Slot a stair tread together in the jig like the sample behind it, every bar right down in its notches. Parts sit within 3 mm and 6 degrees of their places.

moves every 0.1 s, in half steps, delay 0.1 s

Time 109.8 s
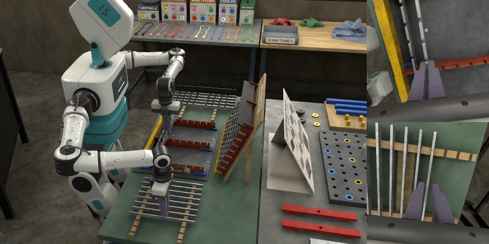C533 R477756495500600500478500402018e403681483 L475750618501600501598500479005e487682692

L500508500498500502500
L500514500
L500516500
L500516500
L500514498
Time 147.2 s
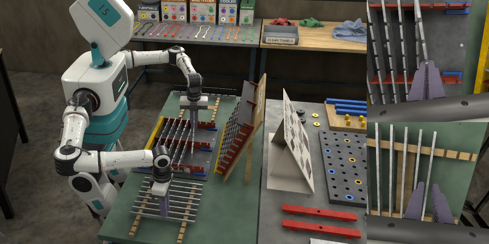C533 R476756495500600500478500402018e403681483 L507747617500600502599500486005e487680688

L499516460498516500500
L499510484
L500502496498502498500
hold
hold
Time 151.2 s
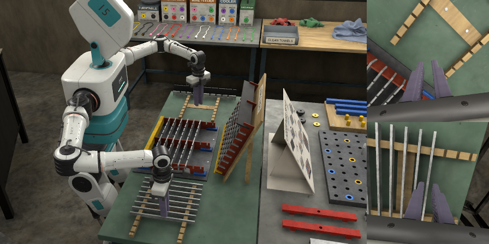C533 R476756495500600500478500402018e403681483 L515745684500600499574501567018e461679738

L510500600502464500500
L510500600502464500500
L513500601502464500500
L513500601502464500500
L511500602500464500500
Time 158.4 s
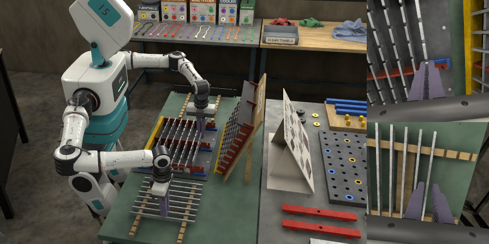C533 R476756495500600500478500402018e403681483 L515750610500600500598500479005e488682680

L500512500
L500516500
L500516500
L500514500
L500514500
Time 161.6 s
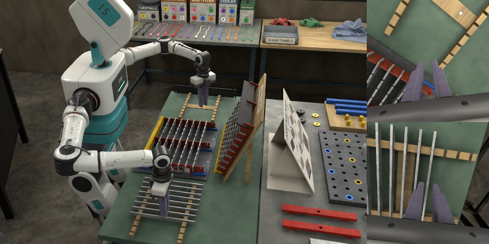C533 R476756495500600500478500402018e403680483 L521743675500600499583500556018e470679729

L511500610500464500500
L509500610500464502500
L509500610502464502500
L511500610502464500500
L511500610502464500500
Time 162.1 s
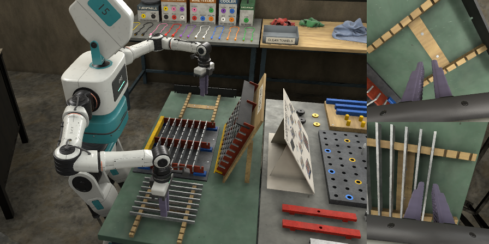C533 R476756495500600500478500402018e403680483 L524743709500600499556501583018e456679742

L509500610502464500500
L509502606502466500500e479494515
L511504604500466500500e485494511
L510508586500472500500e492500505
L506516562502478500500e496504502
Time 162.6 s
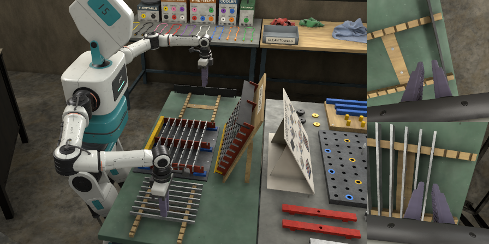C533 R476756495500600500478500402018e403680483 L526744737500600499527501596018e452679745

L502514534502486500500
L501508514
hold
hold
hold
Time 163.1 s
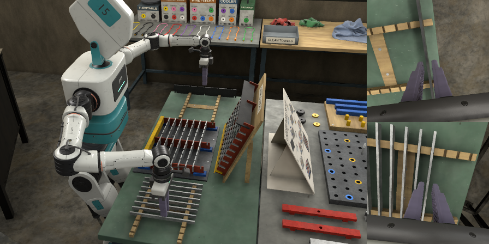C533 R476756495500600500478500402018e403681483 L526746741500600500521501598018e451679745

hold
hold
L500500498
hold
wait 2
L500524500
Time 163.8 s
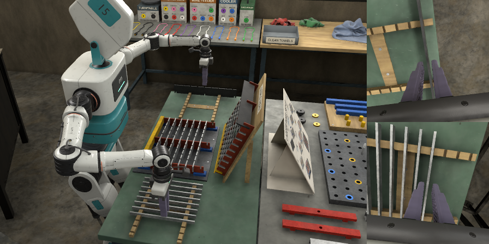C533 R476756495500600500478500402018e403681483 L526746741500600500521500598018e451679745

L500546500502500500500
L500548500
L500538500500500498500
L500522500
hold
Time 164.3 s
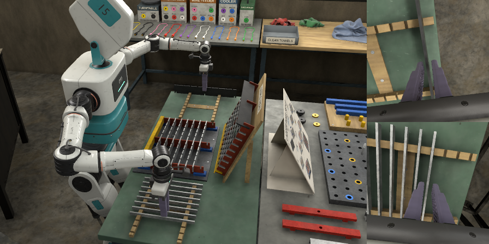C533 R476756495500600500478500402018e403681483 L526756741500600500521500598018e451682745

hold
L500500500500500500482
hold
hold
hold
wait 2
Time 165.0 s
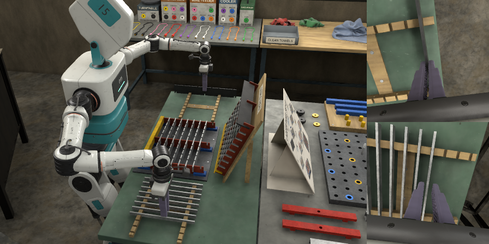C533 R476756495500600500478500402018e403681483 L526756741500600500521500598005e451682745

L500496500
L500476500
L500452498500498500500
L501428482500488500500
L500418462500478498500
L500438432500472498500
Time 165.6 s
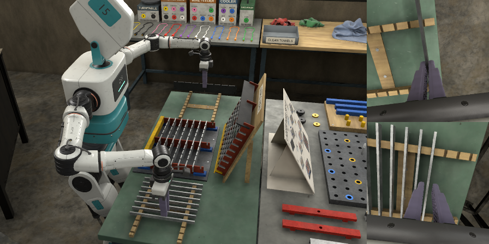C533 R477755495500600500478500402018e403681483 L526748740500600500517500599005e451680746

Re500500498 L498464406500468500500e513486491
L495484392500468500500e521492487
L495490390498468500500e525498482
L495494392498468500500e529498478
L497496392498470500500e536498472
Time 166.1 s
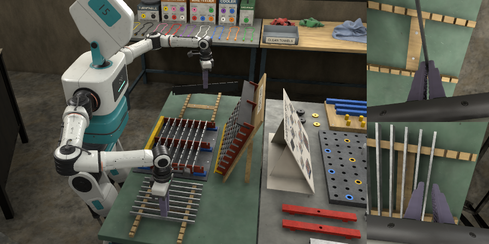C533 R477756495500600500478500402018e403680483 L526740715500600501486499599005e456678743

L497496392498470500500e538496467
L495494390498468500500
L495492390500468500500
L495494392500468500500
L495496392498468500500
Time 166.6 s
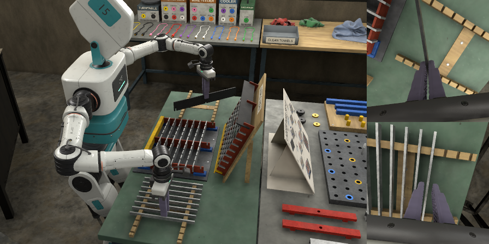C533 R477756495500600500478500402018e403680483 L525740682500600501453499588005e469678730

L495496394498468500500e542498443
L495494394498468500500e542496437
L497494392500468498500e540494431
L497494392500468498500e537496425
L497494392498468500500e533494422
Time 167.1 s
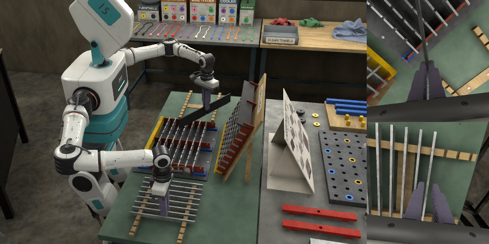C533 R477756495500600500478500402018e403680483 L524740653500600501427500569005e481677711

L495494394498468500500e529494418
L495494392500468498500e524496412
L495494392500468498500e520500407
L495494392498468500500e512496407
L495498398498470500500e506494407
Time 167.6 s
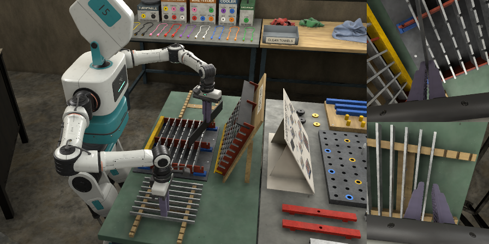C533 R477755495500600500478500402018e403680483 L523740626500600501411500545005e487677691

L498502406498472498500
L497508430500478498500
L497514458500486498500
L499508482
L500500496498498500500
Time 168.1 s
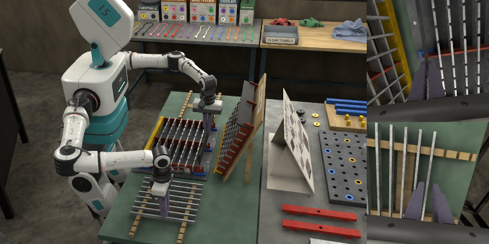C533 R477756495500600500478500402018e403681483 L522743604500600501402500522005e487678670

hold
hold
hold
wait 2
L500494502
hold
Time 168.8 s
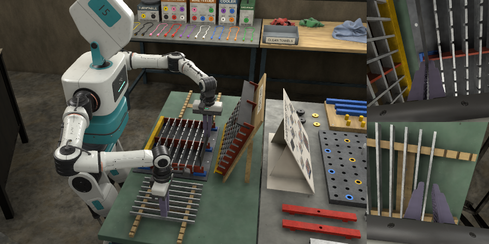C533 R477756495500600500478500402018e403681483 L522744603500600500402500521005e487678670

hold
L498494500
hold
L500496500
L500498500502500500500
L498504498
L498510498
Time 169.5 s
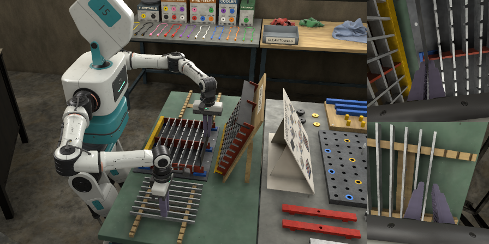C533 R477756495500600500478500402018e403681483 L522744603500600501402500521005e487678670

L500512500
L500512500
L498510500
L498510500
L500512500
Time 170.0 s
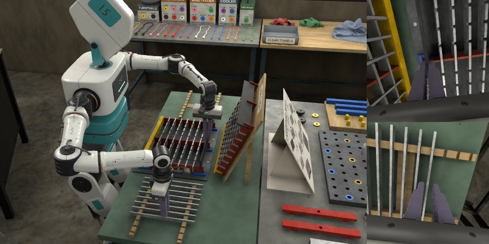C533 R477756495500600500478500402018e403681483 L522749603500600501402500521005e487681669

L500518500
L498514500
L498502500
hold
hold
R500516500500498498500
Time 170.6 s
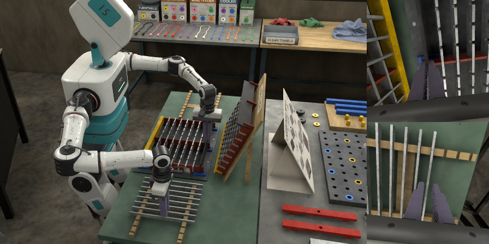C533 R477756495500600500478500402018e403681483 L522753603500600501402500521005e487683669

R500534500
R500536500
R500530500
R500516500
R500504500
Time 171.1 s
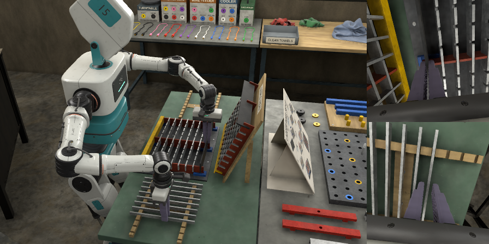C533 R477763495500600500479500402018e403682483 L522753603500600501402500521005e487683669

hold
R498500500500500500482 L500502500500500500513
hold
hold
hold
hold
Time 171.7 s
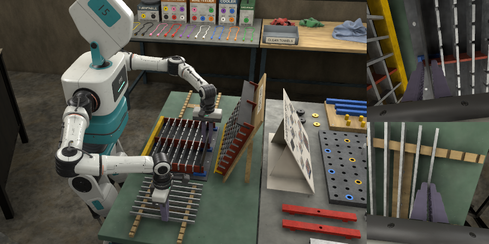C533 R477763495501600500479500402005e403682483 L522753603500600501402500521018e487683669

hold
R502496500 L500496500
R500476500 L500470500
R500452500 L500442502e502464502
R500434506 L498420504
R501426516 L495414512
